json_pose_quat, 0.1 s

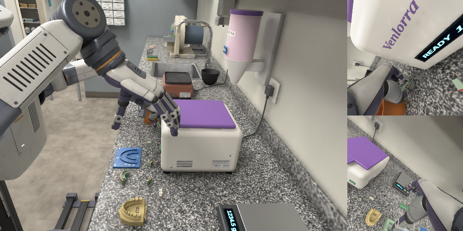R 504 -234 285, 0 0 -100, 100 0 0, 96, tips 15 -12 123, 21 106 124, 4 106 125, -13 107 122, -28 104 102. L 537 218 27, -7 33 -94, -98 -20 0, 4, tips 15 -34 124, 16 -61 125, 6 -44 69, -10 -40 61, -21 -40 56. Camera 527 -660 529, 7 89 -46, 100 -6 5
{"right": {"position": [0.504, -0.234, 0.285], "rotation": [0.000, -0.707, -0.707, 0.000], "gripper": 0.096, "thumb": [0.015, -0.012, 0.123], "index": [0.021, 0.106, 0.124], "middle": [0.004, 0.106, 0.125], "ring": [-0.013, 0.107, 0.122], "little": [-0.028, 0.104, 0.102]}, "left": {"position": [0.537, 0.218, 0.027], "rotation": [0.110, -0.762, 0.625, 0.133], "gripper": 0.004, "thumb": [0.015, -0.034, 0.124], "index": [0.016, -0.061, 0.125], "middle": [0.006, -0.044, 0.069], "ring": [-0.010, -0.040, 0.061], "little": [-0.021, -0.040, 0.056]}}

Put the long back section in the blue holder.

{"left": {"position": [0.537, 0.218, 0.042], "rotation": [0.110, -0.762, 0.624, 0.133], "gripper": 0.000, "thumb": [0.016, -0.044, 0.120], "index": [0.018, -0.050, 0.122], "middle": [0.006, -0.044, 0.068], "ring": [-0.010, -0.040, 0.059], "little": [-0.021, -0.040, 0.054]}}
